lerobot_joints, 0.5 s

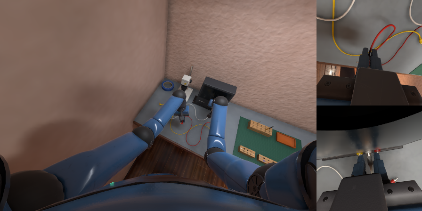R joints 20 16 82 -5 -69 10, 603 -426 927, 43 -24 -87, -49 -87 0, 21. L joints -37 39 50 16 -89 24, 498 -182 937, -18 -22 -96, -21 -94 25, 7. Torso joints 789. Base. Camera 102 -2 1703, 56 -2 -83, -3 -100 0
{"right_j1.pos": 20.0, "right_j2.pos": 16.0, "right_j3.pos": 81.9, "right_j4.pos": -5.0, "right_j5.pos": -68.7, "right_j6.pos": 10.1, "right_grip.pos": 22, "left_j1.pos": -37.3, "left_j2.pos": 39.1, "left_j3.pos": 49.8, "left_j4.pos": 16.3, "left_j5.pos": -89.3, "left_j6.pos": 23.5, "left_grip.pos": 7, "t1.pos": 789.0, "forward.pos": 0.0, "left.pos": 0.0, "turn_left.pos": 0.0}

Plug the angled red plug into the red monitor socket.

{"right_j1.pos": 22.2, "right_j2.pos": 3.7, "right_j3.pos": 102.8, "right_j4.pos": 7.3, "right_j5.pos": -75.9, "right_j6.pos": 9.3, "right_grip.pos": 32, "left_j1.pos": -37.3, "left_j2.pos": 39.2, "left_j3.pos": 49.7, "left_j4.pos": 16.3, "left_j5.pos": -89.3, "left_j6.pos": 23.5, "left_grip.pos": 0, "t1.pos": 789.0, "forward.pos": 0.0, "left.pos": 0.0, "turn_left.pos": 0.0}
